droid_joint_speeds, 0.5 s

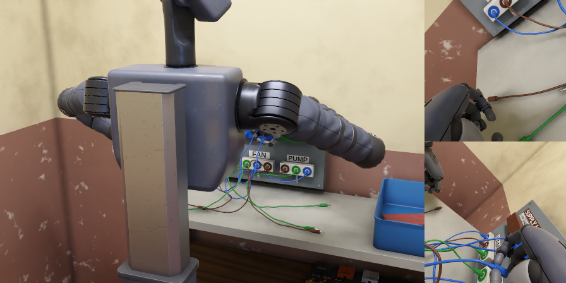R joints 53 39 -53 93 97 -54 -50, 564 -66 198, 18 32 -93, 13 93 35, 0, tips 18 37 105, 19 56 108, 7 45 62, -10 43 55, -22 42 51. L joints 75 53 -125 137 11 -86 114, 366 222 51, 2 8 -100, -98 -20 -4, 8, tips 17 -30 107, 18 -64 108, 6 -44 74, -10 -41 66, -22 -40 59. Torso joints 760. Base. Camera -971 -456 673, 90 34 -28, 35 -94 -2

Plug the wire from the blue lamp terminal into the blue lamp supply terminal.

[0.03, -0.05, 0.00, -0.09, 0.03, -0.04, -0.07, 1.00, 0.000, 0.000, 0.000, 0.000, 0.000, 0.000, 0.000, 0.000, 0.000, 0.000, 0.000, 0.000, 0.000, 0.000, 0.000, -0.15, 0.01, 0.01, -0.01, -0.09, -0.07, 0.06, 0.91, 0.000, 0.000, 0.000, 0.000, 0.000, 0.000, 0.000, 0.000, 0.000, 0.000, 0.000, 0.000, 0.000, 0.000, 0.000, 0.001, 0.000, 0.000, 0.000]
